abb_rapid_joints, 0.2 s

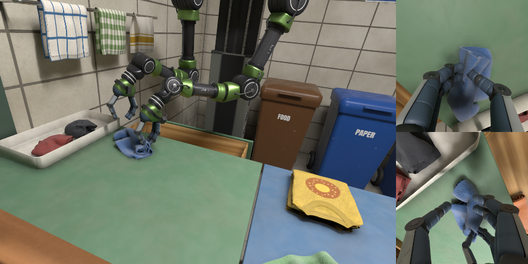R joints 11 -12 124 -15 -65 -162, 462 -325 908, 14 -7 -99, -87 47 -16, 40, tips 0 -29 145, 12 28 147, -12 28 146. L joints -47 15 83 -20 -51 -154, 504 -177 845, 16 -8 -98, 88 -45 18, 5, tips 0 17 145, 12 -5 147, -12 -5 148. Torso joints 656. Base. Camera 1179 264 1273, -86 -29 -43, -36 93 8
T_ROB_R: MoveAbsJ [10.5,-11.6,124.0,-14.6,-65.1,-161.9], vmax, fine, tool0;
T_ROB_R: g_MoveTo 39.6;
T_ROB_R: Set_thumb [0.0,-28.9,145.2];
T_ROB_R: Set_index [11.5,27.8,146.6];
T_ROB_R: Set_middle [-11.5,27.7,146.3];
T_ROB_L: MoveAbsJ [-47.0,14.7,82.8,-20.4,-50.7,-153.8], vmax, fine, tool0;
T_ROB_L: g_MoveTo 5.0;
T_ROB_L: Set_thumb [0.0,17.4,145.4];
T_ROB_L: Set_index [11.5,-4.8,147.0];
T_ROB_L: Set_middle [-11.5,-4.5,147.5];
Set_torso [656.3];
Set_base [0.0,0.0,0.0];

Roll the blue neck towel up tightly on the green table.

T_ROB_R: MoveAbsJ [7.6,-11.3,123.7,-14.1,-65.1,-162.5], vmax, fine, tool0;
T_ROB_R: Set_thumb [0.0,-28.5,145.1];
T_ROB_R: Set_index [11.5,27.4,146.6];
T_ROB_R: Set_middle [-11.5,27.3,146.2];
T_ROB_L: MoveAbsJ [-44.7,13.4,85.8,-21.3,-53.4,-152.2], vmax, fine, tool0;
T_ROB_L: g_MoveTo 0.0;
T_ROB_L: Set_thumb [0.0,4.7,140.4];
T_ROB_L: Set_index [11.5,4.4,142.7];
T_ROB_L: Set_middle [-11.5,6.6,142.2];
